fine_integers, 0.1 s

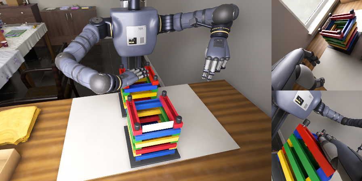R 482 -97 136, -27 36 -89, -58 68 45, 29, tips 56 104 74, 26 143 97, 4 153 102, -17 145 97, -40 123 85. L 597 186 248, 0 0 -100, -88 48 0, 41, tips 16 -19 124, 24 -74 125, 6 -75 125, -10 -41 66, -21 -39 59. Base. Camera 1057 -192 564, -78 15 -61, 20 98 0
48241,-9711,13633,10002,-27553,-6652,2946,5617,10366,7431,2649,14322,9689,442,15302,10151,-1730,14506,9732,-3993,12283,8522,59740,18560,24817,-16072,26981,-74,4115,1551,-1855,12429,2388,-7433,12544,634,-7506,12537,-997,-4063,6609,-2144,-3886,5949,0,0,0

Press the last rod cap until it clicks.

48049,-9573,12940,9853,-27182,-6807,2867,5476,10461,7416,2647,14333,9678,445,15302,10149,-1728,14516,9721,-4031,12258,8519,60014,18601,24708,-16085,27001,-59,4128,1558,-1851,12430,2382,-7534,12537,632,-7512,12533,-1003,-4063,6548,-2062,-3894,5947,-8,0,0
